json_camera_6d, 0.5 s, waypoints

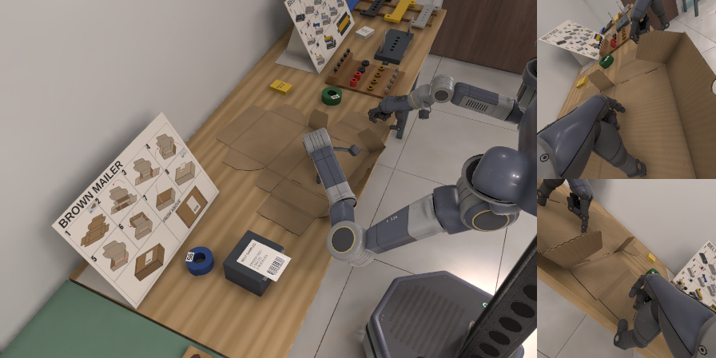R 386 -179 1573, -16 62 77, -92 -37 10, 28, tips 16 17 106, 16 76 107, 6 44 74, -10 40 66, -22 39 59. L 165 -41 1454, 1 66 75, -18 74 -65, 70, tips 15 13 122, 15 -100 125, 6 -43 75, -10 -40 66, -22 -39 60. Base. Camera 1063, -2 -67 -74
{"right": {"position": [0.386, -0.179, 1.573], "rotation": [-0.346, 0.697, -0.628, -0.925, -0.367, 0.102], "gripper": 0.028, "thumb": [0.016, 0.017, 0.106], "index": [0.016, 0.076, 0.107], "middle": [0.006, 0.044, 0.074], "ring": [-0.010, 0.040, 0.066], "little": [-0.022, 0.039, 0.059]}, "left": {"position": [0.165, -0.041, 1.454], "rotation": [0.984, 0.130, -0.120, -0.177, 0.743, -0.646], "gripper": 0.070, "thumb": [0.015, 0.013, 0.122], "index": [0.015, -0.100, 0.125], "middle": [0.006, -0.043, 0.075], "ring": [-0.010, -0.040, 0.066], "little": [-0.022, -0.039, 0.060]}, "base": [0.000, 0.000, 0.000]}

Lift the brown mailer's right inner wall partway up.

{"right": {"position": [0.379, -0.172, 1.591], "rotation": [-0.345, 0.699, -0.626, -0.927, -0.360, 0.108], "gripper": 0.027, "thumb": [0.016, 0.018, 0.106], "index": [0.016, 0.076, 0.107], "middle": [0.006, 0.044, 0.074], "ring": [-0.010, 0.040, 0.066], "little": [-0.021, 0.039, 0.060]}, "left": {"position": [0.167, -0.027, 1.467], "rotation": [0.981, 0.138, -0.134, -0.192, 0.732, -0.653], "gripper": 0.055, "thumb": [0.013, 0.007, 0.123], "index": [0.017, -0.091, 0.127], "middle": [0.006, -0.044, 0.075], "ring": [-0.010, -0.041, 0.066], "little": [-0.021, -0.039, 0.060]}, "base": [0.000, 0.000, 0.000]}
